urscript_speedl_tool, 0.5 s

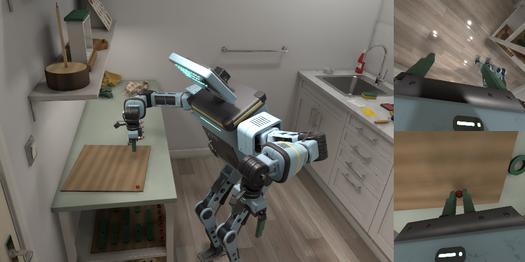R -303 912 1509, -1 100 1, -17 -1 99, 16. L 190 764 816, 0 100 0, -55 0 84, 110. Base. Camera 977, 2 47 88, 100 -4 0

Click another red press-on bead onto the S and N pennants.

speedl(in_tool([0.020, 0.274, 0.003, 0.00, 0.00, 0.00]), a=5) # right
rq_move(254) # right
speedl(in_tool([0.000, 0.000, 0.000, 0.00, 0.00, 0.00]), a=5) # left
rq_move(0) # left
set_base([0.000, 0.000, 0.000])
